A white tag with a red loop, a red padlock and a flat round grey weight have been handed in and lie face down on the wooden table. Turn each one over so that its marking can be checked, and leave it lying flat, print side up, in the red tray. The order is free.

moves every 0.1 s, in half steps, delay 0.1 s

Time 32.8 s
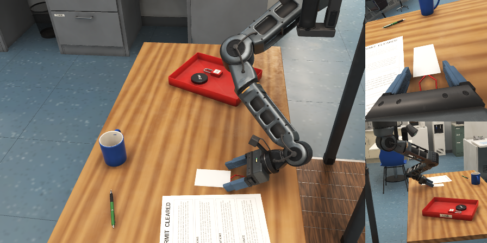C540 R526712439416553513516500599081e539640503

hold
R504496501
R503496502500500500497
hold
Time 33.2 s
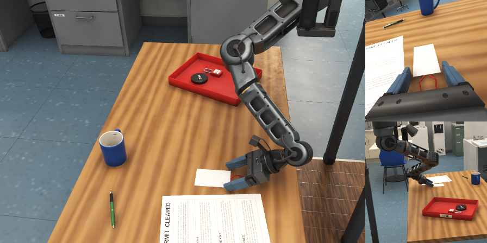C540 R526712439416553513516500599075e539640503

R502496501500500500497
hold
R502496501500500500497
R502496501
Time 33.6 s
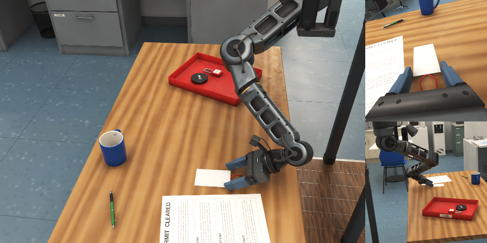C540 R526712439417553514516500599070e539640503

R502496501499500502497
hold
hold
hold
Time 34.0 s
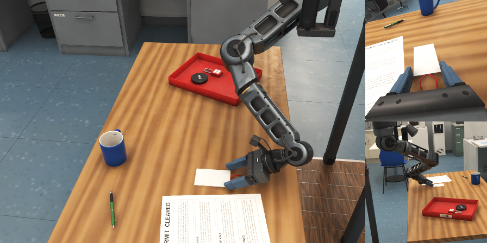C540 R527712439416553513516500599069e539640503

hold
hold
hold
R503496499
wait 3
R501470503497502501500
R498440506490504500500
R492412519479508502500
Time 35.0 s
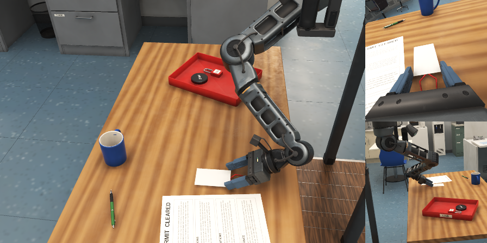C540 R527708439416553513517502599069e538638505

R485394533469512506500
R475390551459516506500
R467400565448520505500e463470606
R460414582441526505500e474484630
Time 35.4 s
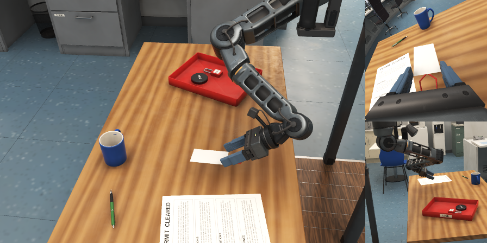C540 R521685449416554506527532591069e529631522

R461426595436528505500e488500647
R469444605436528502500e506512660
R478458613434526501500e526520671
R486470619435526499500e548526677
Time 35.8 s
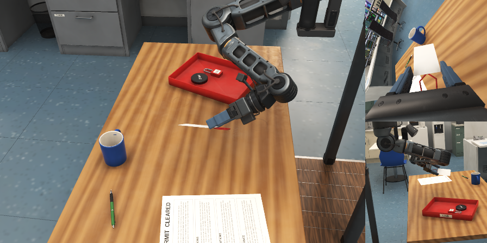C540 R515674468416554498540565564069e530633556

R494480622439526497500e569526674
R497486624440526495500e590524676
R503492623441524494500e612518672
R505498620445524491500
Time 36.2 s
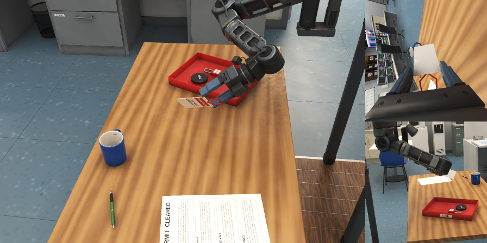C540 R513670493416554489551583522069e548637592

R508500619446522490500e647498650
R510502619446522490500e652476636
R513504618446524490500e665470621
R517506616446524487500
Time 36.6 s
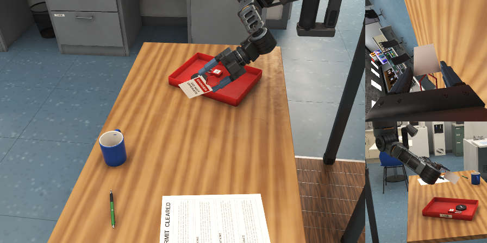C540 R515671519418554481557580479069e580634621

R523506615444524483500
R532508616440526481500
R542512616436528480500
R556518606434528476500
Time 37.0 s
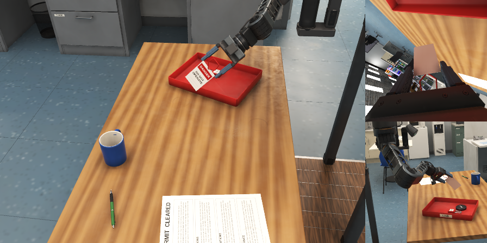C540 R520674544421555473558554439069e622629633

R568526595435528475500
R565540579444524476500
R551558560456520479500
R532562534470512487500
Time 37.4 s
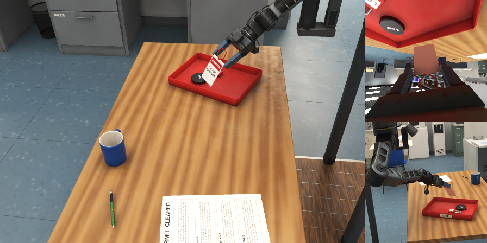C540 R533682563424555464549511413069e649621632

R517556514487506494500
R511540505497502498500
R512528504
R520522509505498493500
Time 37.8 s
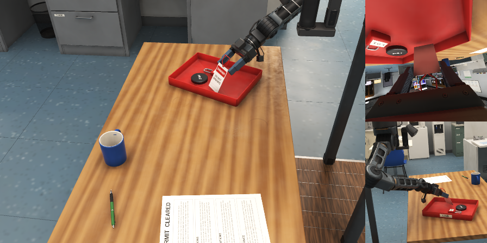C540 R537693567425554462545500411069e652625630

R530520513510498482500
R531524514515500471500
R531524512519500465508
R528524509520500460500
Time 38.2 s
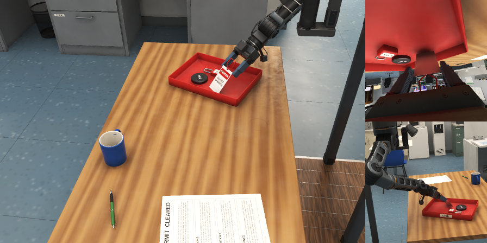C540 R542698570434567466545500411070e645615635

R525524510520498460500
R522526510520498460500e385438523
R520526509520500460500e377446513
R518526505520500460500
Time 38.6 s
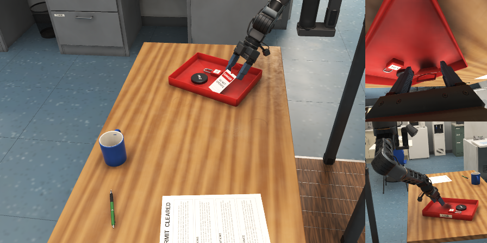C540 R547704572459589479545500411070e623603639

R517526504520500460500
R514526505520500460500e384484485
R509526504519500462500e410514482
R508524503517498465500e426524481
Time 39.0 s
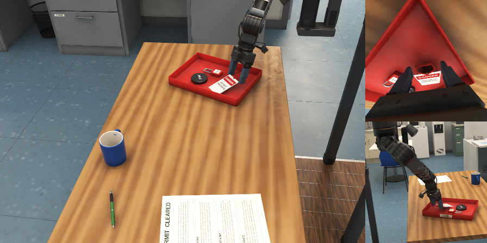C540 R550710573482598491545500411070e600600637

R506518499515498471513e438524481
R504510498510500482500e460516487
R503504499e485510494
R502500501501500498500e498506499
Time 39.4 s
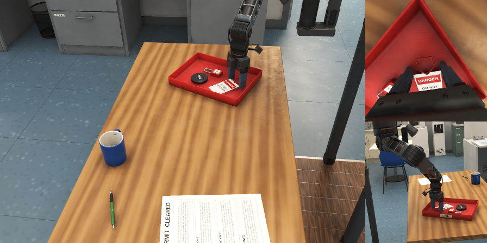C540 R551714574500600500545500411070e592603635

Re500502500
hold
hold
R501496498
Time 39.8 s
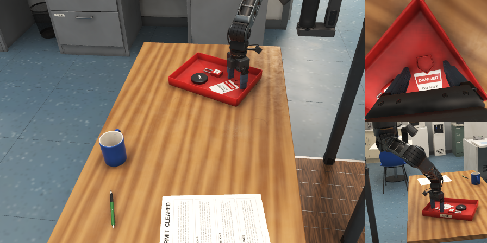C540 R551714574500600500546500411083e591603635

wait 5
R501498498
hold
hold
R501470498496500509500
R503444499492500519511
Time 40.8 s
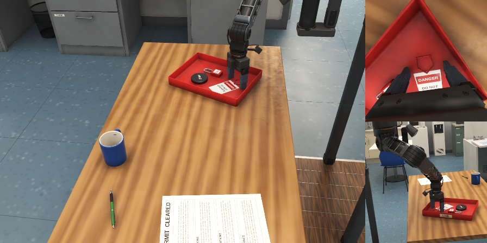C540 R550712573498600499545500411083e594602635

R506428502486500527500
R509426501483500532500
R509426504482500536500
R509436504482500536500
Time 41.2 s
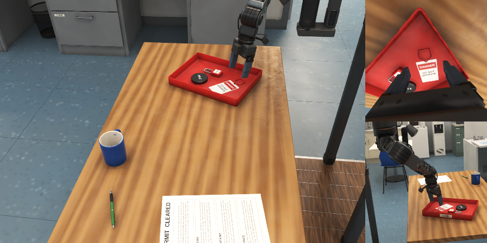C540 R552697574476596488546500411088e617595640

R509442504482500536500
R511446502483500535500
R511456502485500529500
R508468503489500524500
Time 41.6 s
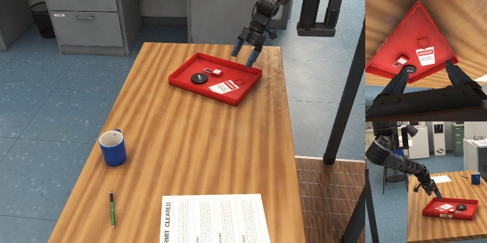C540 R554686575452585476546500411094e642593638

R506482502493500514500
R503492499
hold
hold
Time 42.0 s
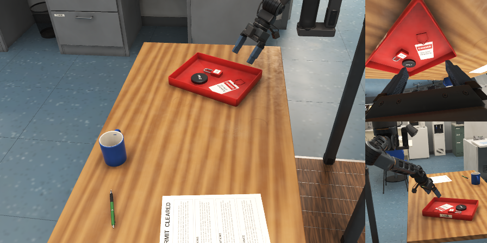C540 R554684575449582474546500411094e648592636

hold
hold
hold
hold
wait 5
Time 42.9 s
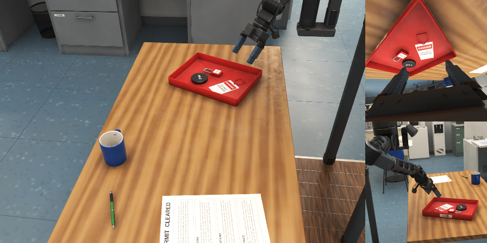C540 R554685575449582474546500411094e648592636

hold
hold
hold
hold
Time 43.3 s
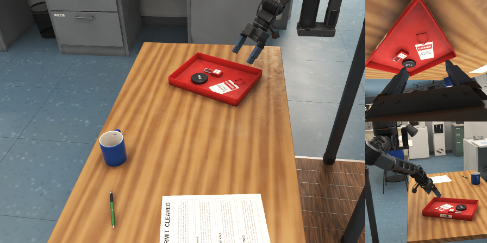C540 R554685575449582474546500411094e648592636

done
